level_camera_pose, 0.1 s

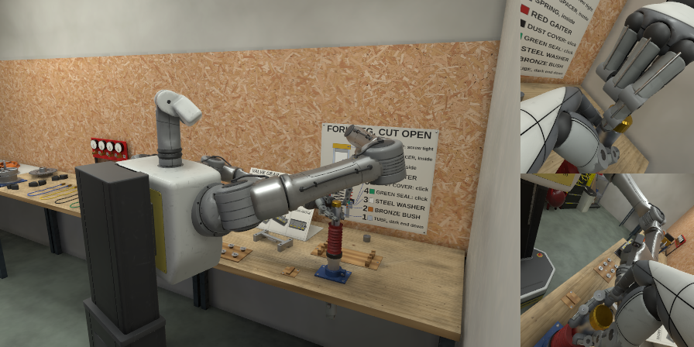R 279 442 1274, 0 100 1, -95 0 32, 24, tips 14 23 134, 16 79 136, 7 47 80, -11 44 71. L 287 500 1258, 46 41 -79, -86 0 -51, 2, tips 16 -36 133, 18 -61 135, 7 -48 69, -11 -46 62. Base. Camera 741, 0 26 97, 100 0 0
R570610569500600501405500532024t500500500i500500500m500500500r500500500 L572625565546541421414500449002t500500500i500500500m500500500r500500500 B500500500

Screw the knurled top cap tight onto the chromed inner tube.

R569611568500600500401500485023r500500499 L572625565546541421414500449000t500496499i500505498m499500501
